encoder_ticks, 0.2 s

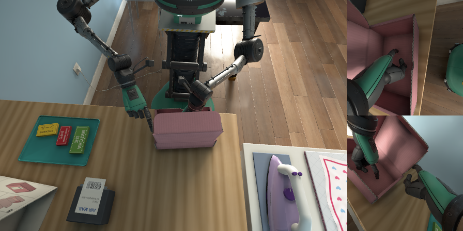R joints 64 56 -74 108 48 -43 32, 537 -135 920, 15 8 -98, 86 48 17, 0, tips 31 83 87, 21 143 96, 5 40 64, -10 37 59, -21 38 54. L joints 44 15 -45 82 38 -90 -5, 485 57 827, -30 30 -91, -63 65 42, 0, tips 32 -83 88, 24 -144 95, 5 -40 64, -10 -37 59, -21 -38 54. Torso joints 293. Base. Camera 861 28 1551, -47 -6 -88, -10 99 -2
2776,2689,1203,3281,2599,1556,2414,0,31,83,87,21,143,96,5,40,64,-10,37,59,-21,38,54,2546,2217,1537,2979,2483,1026,1991,0,32,-83,88,24,-144,95,5,-40,64,-10,-37,59,-21,-38,54,293,0,0,2048

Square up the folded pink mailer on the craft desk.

2803,2641,1192,3209,2676,1579,2308,0,31,83,87,34,147,91,5,40,64,-10,37,59,-21,38,54,2555,2207,1528,2956,2481,1014,1988,0,32,-83,88,28,-139,102,6,-40,64,-11,-36,59,-21,-38,54,293,0,0,2048
